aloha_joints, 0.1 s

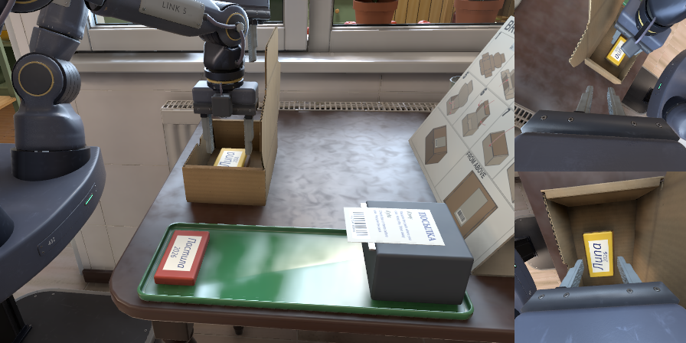R joints -33 52 8 73 -23 69 -40, 475 88 61, -1 0 -100, 100 -1 -1, 63. L joints 12 16 3 82 5 78 -70, 481 265 188, 8 -42 -90, -87 -47 14, 27. Torso joints 349. Base. Camera 630 -631 410, -12 87 -48, 99 13 -3
[0.205, 0.287, 0.061, 1.425, 0.080, 1.357, -1.227, 0.24, -0.578, 0.908, 0.131, 1.282, -0.397, 1.210, -0.701, 0.57, 0.349, 0.000, 0.000, 0.000]

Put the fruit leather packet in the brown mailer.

[0.204, 0.287, 0.061, 1.425, 0.080, 1.357, -1.226, 0.24, -0.579, 0.827, 0.133, 1.274, -0.381, 1.293, -0.695, 0.65, 0.349, 0.000, 0.000, 0.000]
